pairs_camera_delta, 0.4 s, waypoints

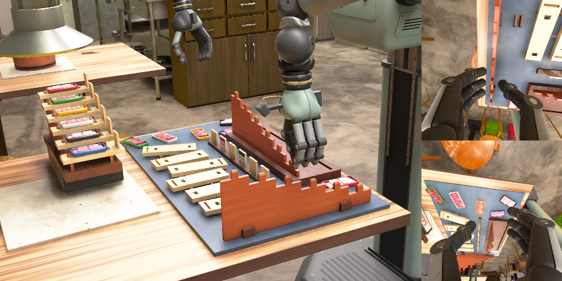R -55 -263 1790, 20 97 14, 81 -24 53, 58, tips 0 -39 145, 23 37 147, 0 37 147, -23 37 147. L 186 33 1176, 8 96 27, -38 -22 90, 21, tips 0 21 145, 23 -18 147, 0 -18 147, -23 -18 147. Base. Camera 616, -5 -93 -35

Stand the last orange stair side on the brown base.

R: position x=+0 y=+0 z=+0 rotation rx=+0.0 ry=+0.0 rz=-0.1 grip=+1 thumb thumb_x=+0 thumb_y=+0 thumb_z=+0 index index_x=+0 index_y=+0 index_z=-1 middle middle_x=+0 middle_y=+0 middle_z=-1 ring ring_x=+0 ring_y=+0 ring_z=-1 | L: position x=+4 y=+74 z=+26 rotation rx=-0.9 ry=-0.8 rz=-0.4 grip=-1 thumb thumb_x=+0 thumb_y=+0 thumb_z=+0 index index_x=+0 index_y=+1 index_z=+0 middle middle_x=+0 middle_y=+0 middle_z=+0 ring ring_x=+0 ring_y=+1 ring_z=+0 | base forward=+0 left=+0 turn_left=+0.0
